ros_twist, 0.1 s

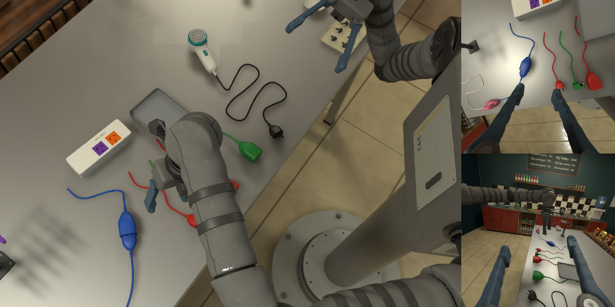R 336 -234 314, 47 88 -12, 86 -42 30, 124. L 611 110 184, 24 11 -96, -81 -52 -26, 62. Camera 480 423 1112, 1 -43 -90, -99 -12 5

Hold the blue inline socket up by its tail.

right_twist: {linear: {x: 0.000, y: 0.000, z: 0.000}, angular: {x: 0.00, y: 0.00, z: 0.00}}
right_gripper: {position: 0.124}
left_twist: {linear: {x: 0.163, y: -0.033, z: -0.157}, angular: {x: 0.65, y: 0.23, z: -0.24}}
left_gripper: {position: 0.062}
